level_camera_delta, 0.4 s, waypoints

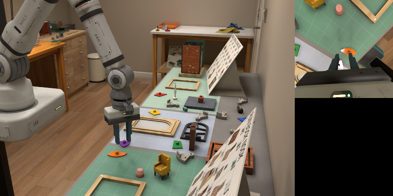R -85 518 958, 0 100 0, -91 0 -42, 30. Base. Camera 580, 0 36 93, 100 0 0

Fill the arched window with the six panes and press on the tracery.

R479508498500478500500
